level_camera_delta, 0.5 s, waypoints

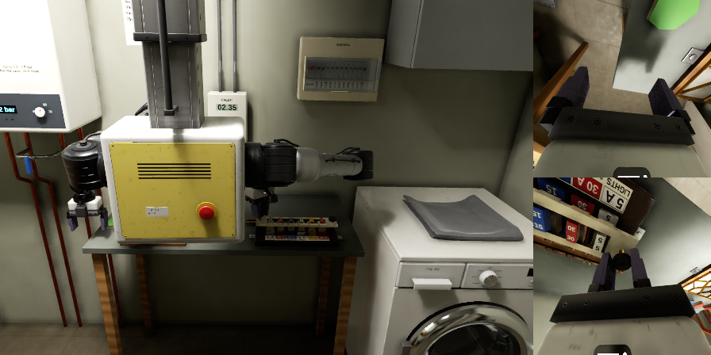R -10 603 1170, 1 100 0, -80 1 -60, 26. L -612 643 1120, 0 100 0, 100 0 6, 94. Base. Camera 698, 1 37 93, 100 -2 0

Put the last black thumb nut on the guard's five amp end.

R501502500500500500490 L500500500 B500500500
